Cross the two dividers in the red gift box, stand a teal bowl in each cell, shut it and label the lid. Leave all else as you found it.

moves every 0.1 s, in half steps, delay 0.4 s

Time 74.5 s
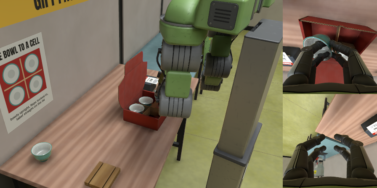C530 R588653613488588545403500474023t519481646i518519646m482519646r482481647e585639521 L528676545481598508470502405000t519505645i518491646m482493646r482506645e533621464

L500554496
L501552495
L501542497
L501532497
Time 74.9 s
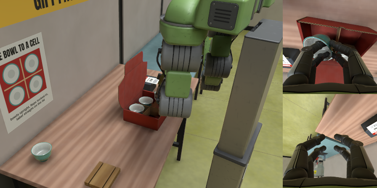C530 R588653613487588545403500474023t519481646i518519646m482519646r482481647e585639521 L529680546481598508470502405000t519505645i518491646m482493646r482506645e533622464

L501522497
L501512497502500499500
L501510497
hold
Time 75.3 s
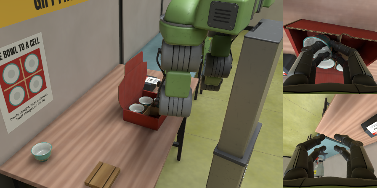C530 R588653613488588545403500474023t519481646i518519646m482519646r482481647e585639521 L529691545481598508470502405000t519505645i518491646m482493646r482506645e533626464

hold
Lt499481489i500536475m500533477r500469481
Lt500493497i500514494m500513494r500488495
Lt500501500i500499500m500499500r500500501
